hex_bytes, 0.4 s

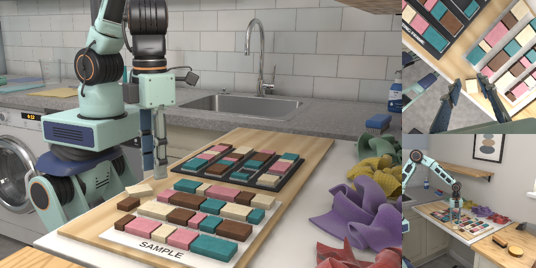R -94 259 726, 1 100 0, 51 0 -86, 47. Base. Camera 325, 0 26 96, 100 0 0

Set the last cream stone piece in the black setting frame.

6778078A47FD7FD95DA8A800800800
